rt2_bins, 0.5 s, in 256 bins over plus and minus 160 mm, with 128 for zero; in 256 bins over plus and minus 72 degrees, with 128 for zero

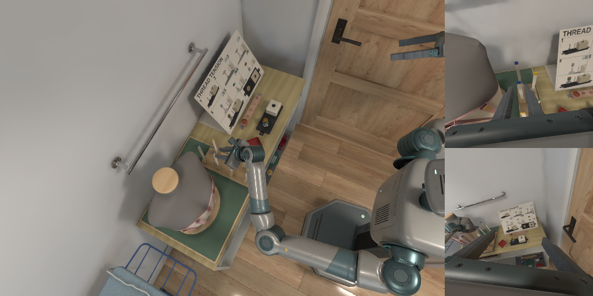R 232 -557 631, 87 -2 -50, -24 -89 -38, 128. L 821 -48 323, 70 -8 -71, -12 -99 0, 29. Base. Camera 491 353 1571, 24 -32 -92, -93 -35 -13

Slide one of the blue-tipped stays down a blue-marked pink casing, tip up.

0 128 128 128 128 128 128 0 140 127 115 128 128 128 196 128 128 128
